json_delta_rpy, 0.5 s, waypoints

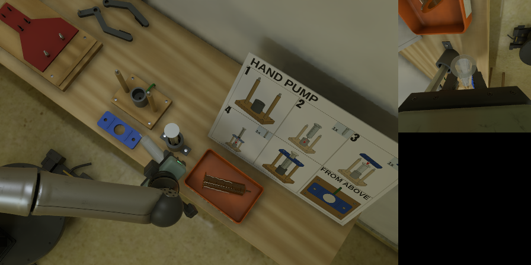R 476 -462 59, 40 41 -82, -92 15 -37, 30. Camera 399 -632 1027, 19 14 -97, 59 -81 0

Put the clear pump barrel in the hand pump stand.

{"arm": {"position": {"x": 16.7, "y": 68.5, "z": 46.2}, "rotation": {"roll": -30.0, "pitch": -14.1, "yaw": 31.4}, "grip": 0.00}}
